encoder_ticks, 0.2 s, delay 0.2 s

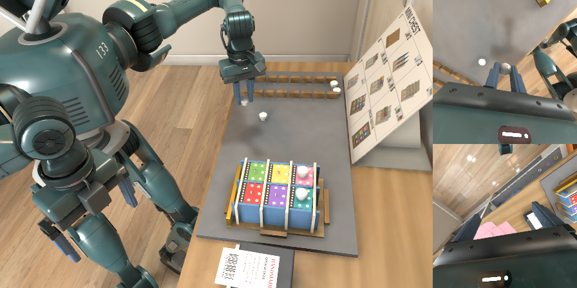R joints 111 52 -89 118 -70 99 -112, 373 -195 258, 0 0 -100, 0 100 0, 110. L joints 104 87 -99 137 -86 92 11, 295 322 150, 1 -1 -100, -62 -78 0, 23. Torso joints 362. Base. Camera 749 -303 706, -50 54 -68, 79 60 -11
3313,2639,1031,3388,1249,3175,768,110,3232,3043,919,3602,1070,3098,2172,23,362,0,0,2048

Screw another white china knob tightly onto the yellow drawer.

3309,2639,1035,3389,1248,3176,769,110,3284,2862,841,3501,1086,3042,2739,13,362,0,0,2048
